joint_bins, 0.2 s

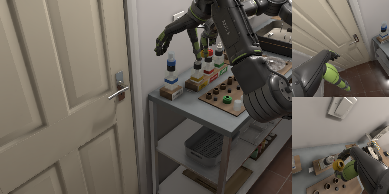R joints 110 22 -110 80 -103 98 -65, 579 -181 206, -1 0 -100, 47 -88 0, 34, tips 15 23 124, 24 72 125, 6 72 125, -10 42 56, -22 42 51. L joints 131 60 -86 91 92 -97 31, 463 339 442, 0 0 -100, -100 0 0, 96, tips 15 12 123, 21 -106 124, 4 -106 125, -13 -107 122, -28 -104 102. Torso joints 459. Base. Camera 104 1101 831, 45 -71 -54, -85 -52 -4

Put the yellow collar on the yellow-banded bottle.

126 126 127 120 126 125 123 52 128 128 128 128 128 128 128 128 128 128 128 128 128 128 128 128 128 128 128 128 128 128 255 128 128 128 128 128 128 128 128 128 128 128 128 128 128 128 128 128 128 128
